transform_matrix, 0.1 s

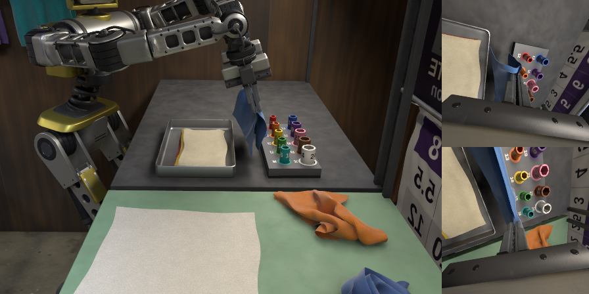R 644 -140 165, 26 13 -96, 86 42 29, 2. L 566 21 165, 26 13 -96, 86 42 29, 2. Base. Camera 975 -1063 507, -38 82 -42, 91 42 1
right matrix: -0.436 0.862 0.260 0.644 0.900 0.417 0.128 -0.140 0.002 0.290 -0.957 0.165; gripper: 0.002
left matrix: -0.435 0.862 0.261 0.566 0.901 0.416 0.127 0.021 0.001 0.291 -0.957 0.165; gripper: 0.002
base: 0.000 0.000 0.000

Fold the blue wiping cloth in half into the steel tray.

right matrix: -0.434 0.862 0.261 0.643 0.901 0.415 0.127 -0.141 0.002 0.291 -0.957 0.147
left matrix: -0.434 0.863 0.261 0.565 0.901 0.414 0.129 0.021 0.003 0.291 -0.957 0.147; gripper: 0.000
